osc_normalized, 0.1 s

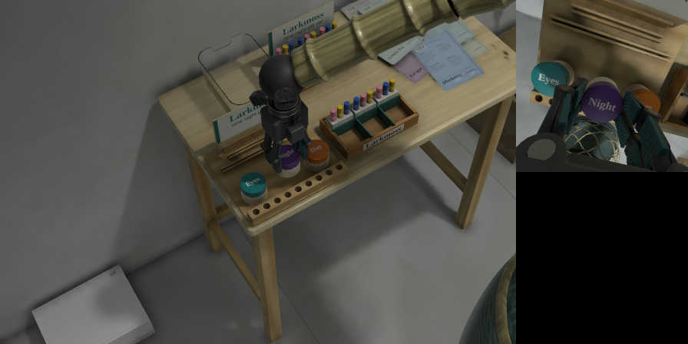R 677 211 96, 0 0 -100, 17 -98 0, 52. Camera -191 521 1324, 56 -16 -81, -35 -93 -6

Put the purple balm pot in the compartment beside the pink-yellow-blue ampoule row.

[0.023, -0.099, 0.072, 0.000, 0.000, 0.000, 0.17]
